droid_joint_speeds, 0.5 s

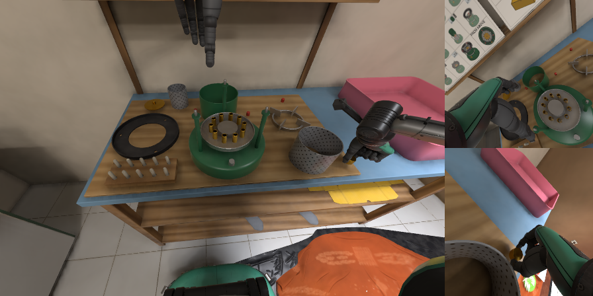R joints -32 94 26 119 50 -89 112, 420 -463 46, -1 0 -100, 26 -97 0, 13, tips 15 27 124, 15 66 125, 6 44 68, -10 40 61, -21 40 55. L joints 120 20 -78 93 76 -97 71, 508 -16 341, 0 0 -100, -100 0 0, 96, tips 15 12 123, 21 -106 124, 4 -106 125, -13 -107 122, -28 -104 102. Torso joints 220. Base. Head -6 40. Camera 149 -6 447, 66 -8 -75, -10 -100 2

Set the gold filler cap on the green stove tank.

[0.13, 0.01, 0.08, -0.06, 0.11, -0.10, -0.16, 1.00, 0.000, 0.000, 0.000, 0.000, 0.000, 0.000, 0.000, 0.000, -0.008, 0.000, 0.001, -0.003, -0.001, 0.001, -0.004, 0.00, 0.00, 0.00, 0.00, 0.00, 0.00, 0.00, 0.00, 0.000, 0.000, 0.000, 0.000, 0.000, 0.000, 0.000, 0.000, 0.000, 0.000, 0.000, 0.000, 0.000, 0.000, 0.000, 0.000, 0.000, 0.000, 0.000, 0.00, 0.00]
